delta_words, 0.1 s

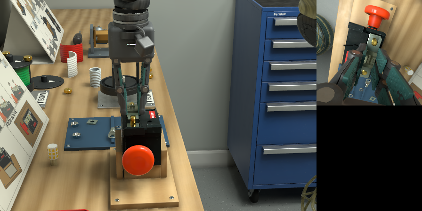R -47 368 922, 0 100 -1, -100 0 -9, 20. Camera 525, 0 38 93, 100 0 0

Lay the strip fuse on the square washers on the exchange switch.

R right 1 down 4 tipaway 0 close 20
